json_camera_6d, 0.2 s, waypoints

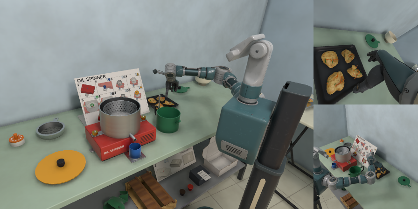R 87 -83 1476, -5 89 46, 27 -43 86, 96, tips 20 -16 122, 22 114 120, 4 96 125, -13 107 121, -28 70 109. Base. Camera 1488, 6 -88 -46
{"arm": {"position": [0.087, -0.083, 1.476], "rotation": [-0.962, -0.166, 0.216, 0.268, -0.431, 0.862], "gripper": 0.096, "thumb": [0.020, -0.016, 0.122], "index": [0.022, 0.114, 0.120], "middle": [0.004, 0.096, 0.125], "ring": [-0.013, 0.107, 0.121], "little": [-0.028, 0.070, 0.109]}, "base": [0.000, 0.000, 0.000]}

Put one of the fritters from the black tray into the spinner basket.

{"arm": {"position": [0.087, -0.061, 1.490], "rotation": [-0.944, -0.193, 0.268, 0.327, -0.426, 0.844], "gripper": 0.096, "thumb": [0.020, -0.015, 0.122], "index": [0.022, 0.114, 0.121], "middle": [0.004, 0.096, 0.125], "ring": [-0.013, 0.107, 0.121], "little": [-0.028, 0.071, 0.109]}, "base": [0.000, 0.000, 0.000]}
